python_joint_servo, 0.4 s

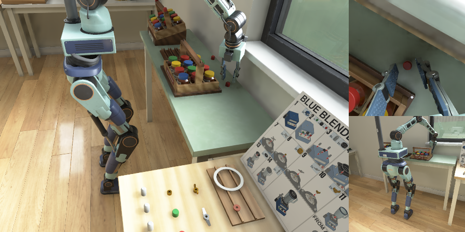R joints 27 57 -9 74 31 50 -97, 601 -263 852, 19 20 -96, 71 -71 -1, 42. Torso joints 382. Base. Camera 64 -1199 1395, 23 77 -60, 97 -25 4
arm.servo_j([0.463, 1.003, -0.153, 1.288, 0.545, 0.869, -1.685])
arm.gripper.move(0.042)
torso.move(0.382)
base.move(0.000, 0.000, 0.000)

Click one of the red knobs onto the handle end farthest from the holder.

arm.servo_j([0.472, 1.046, -0.139, 1.281, 0.553, 0.831, -1.702])
